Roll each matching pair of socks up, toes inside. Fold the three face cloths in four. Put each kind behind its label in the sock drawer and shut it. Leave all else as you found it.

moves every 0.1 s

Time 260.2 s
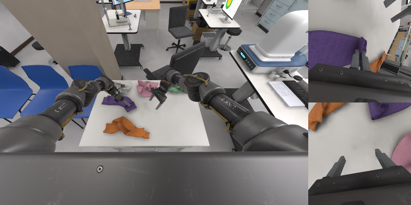C558 R501680359456585472446500584088e550587326 L453683358565569468541433438006e422593321

L500503500
L500505500500499500515
L502504497
L503498494500500499523
L503493495
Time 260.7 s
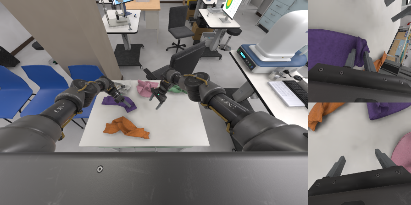C558 R501680359456585472446500584088e550587326 L454683357565569468540433438029e422594321

L501490497500500500506
L499489499
L497489500
L495489501
L494489502
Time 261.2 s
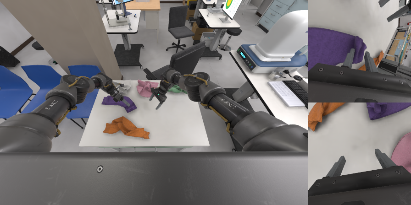C558 R501680359456585472446500584088e550587326 L452678357565569469541433438031e416588322

L491488504
L490488505500500500503
L490490505
L492492504
L495496502
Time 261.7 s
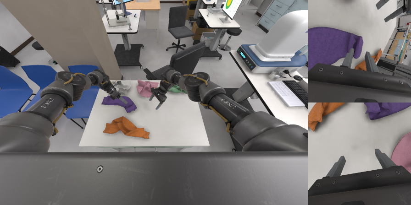C558 R501680359456585472446500584088e550587326 L448674359565569469541433438034e413585323

hold
hold
hold
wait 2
L502500499503500502503
L504498499506500504507
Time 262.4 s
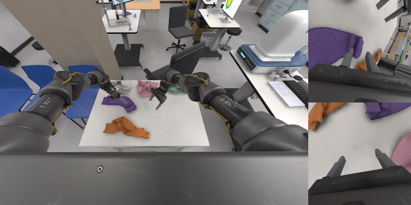C558 R501680359456585472446500584088e550587326 L448674359564571470542435436041e413584323

L505495498510501507500
L507493498513501509504
L508493497516501510500
L508495498516500511505e467493486
L507497497516500511500
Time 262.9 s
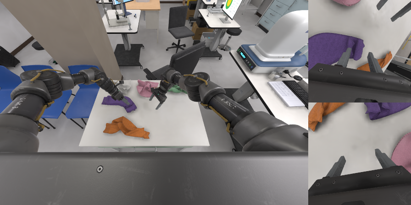C558 R501679359456585472446500584088e551587326 L452671358551585488550460423050e395577318

L507499496515501510500
L507500495515501510500
L507502493516500510503
L507504491516500510500
L507505488516500511500
